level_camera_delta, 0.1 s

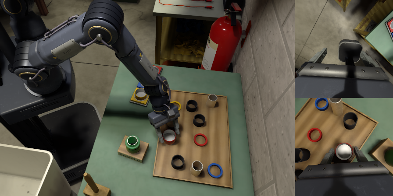R 83 831 432, 25 87 -43, -87 0 -50, 65. L -227 628 1044, 0 100 0, 43 0 -90, 110. Base. Camera 870, 0 80 60, 100 1 0

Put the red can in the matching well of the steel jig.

R499499500500500500486 L500500500500500500500 B500500500
